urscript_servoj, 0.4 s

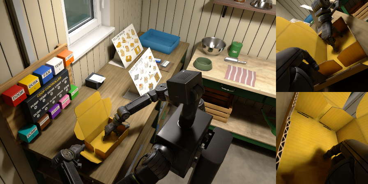R joints 67 32 -96 90 70 -35 0, 508 -25 11, 1 1 -100, 46 89 1, 61, tips 13 -12 102, 13 87 104, 5 37 62, -8 33 56, -18 32 50. L joints 32 55 -32 95 102 -67 -57, 498 240 122, 7 -21 -98, -29 93 -22, 32, tips 13 -9 91, 13 -69 92, 5 -37 62, -8 -34 55, -18 -33 50. Torso joints 795. Base. Camera -116 712 1210, 39 -66 -64, -83 -55 6
servoj([1.1742, 0.5630, -1.6842, 1.5778, 1.2213, -0.6022, -0.0056]) # right
rq_move(63) # right
set_thumb([0.013, -0.012, 0.102]) # right
set_index([0.013, 0.087, 0.104]) # right
set_middle([0.005, 0.037, 0.062]) # right
set_ring([-0.008, 0.033, 0.056]) # right
set_little([-0.018, 0.032, 0.050]) # right
servoj([0.5634, 0.9638, -0.5519, 1.6561, 1.7715, -1.1716, -0.9952]) # left
rq_move(155) # left
set_thumb([0.013, -0.009, 0.091]) # left
set_index([0.013, -0.069, 0.092]) # left
set_middle([0.005, -0.037, 0.062]) # left
set_ring([-0.008, -0.034, 0.055]) # left
set_little([-0.018, -0.033, 0.050]) # left
set_torso([0.795])
set_base([0.000, 0.000, 0.0000])

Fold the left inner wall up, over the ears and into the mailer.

servoj([1.1625, 0.5541, -1.6911, 1.5554, 1.2272, -0.5947, -0.0197]) # right
rq_move(110) # right
set_thumb([0.013, -0.007, 0.102]) # right
set_index([0.013, 0.075, 0.106]) # right
set_little([-0.018, 0.032, 0.051]) # right
servoj([0.4470, 1.0885, -0.4363, 1.5978, 1.9170, -1.1829, -1.1293]) # left
rq_move(157) # left
set_index([0.013, -0.069, 0.091]) # left
set_torso([0.794])
set_base([0.000, 0.000, 0.0001])
